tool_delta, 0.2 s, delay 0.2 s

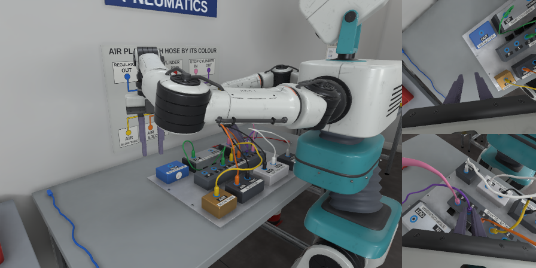R 182 391 955, 52 84 -15, -26 -1 -97, 13. L -141 291 682, 0 100 0, 96 0 29, 36. Base. Camera 462, 0 33 94, 100 -1 0

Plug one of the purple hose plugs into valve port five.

R496500504501495500487 L500500500 B500500500
